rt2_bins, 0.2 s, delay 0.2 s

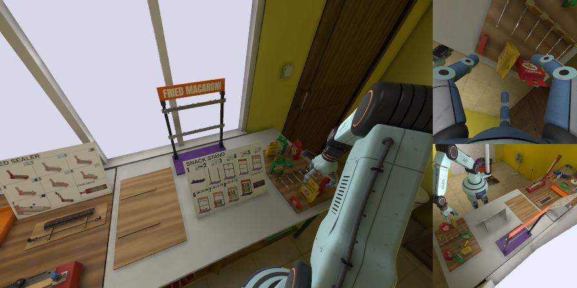R 311 -424 956, 1 -3 -100, 1 -100 3, 100, tips 0 -58 147, 50 29 147, -50 29 147. Base. Camera 47 180 1578, 71 -26 -66, -35 -94 0

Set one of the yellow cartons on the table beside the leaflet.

0 128 128 125 129 129 128 77 128 128 128 128 128 128 128 128 128 128 128 128
